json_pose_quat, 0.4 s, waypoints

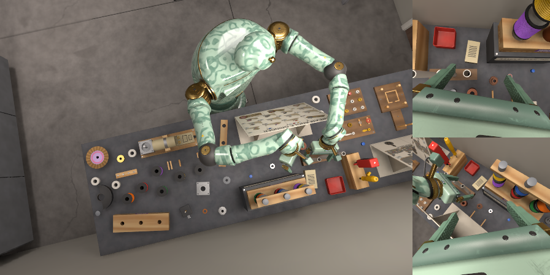R 572 -97 364, 49 20 -85, 39 -92 0, 110. L 675 34 199, 41 -32 -85, -61 -79 0, 110. Base. Camera 363 -422 1405, -9 8 -99, 62 78 1
{"right": {"position": [0.572, -0.097, 0.364], "rotation": [0.053, -0.941, -0.191, -0.273], "gripper": 0.110}, "left": {"position": [0.675, 0.034, 0.199], "rotation": [0.089, 0.911, -0.311, 0.258], "gripper": 0.110}, "base": [0.000, 0.000, 0.000]}

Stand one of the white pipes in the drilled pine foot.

{"right": {"rotation": [0.058, -0.939, -0.191, -0.278]}, "left": {"position": [0.675, 0.032, 0.199]}, "base": [0.032, 0.054, 0.046]}
